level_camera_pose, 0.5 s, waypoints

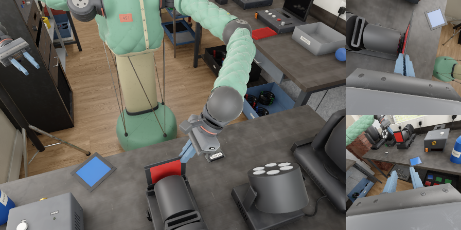R -536 501 735, 74 38 -56, -63 10 -77, 34. L 24 582 391, -47 87 -15, -31 0 95, 3. Camera 788, -1 72 70, 100 2 0
R366625434574538444437510423034 L506645348453587485469500595003

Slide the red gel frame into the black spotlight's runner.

L506648347452586485469500595000
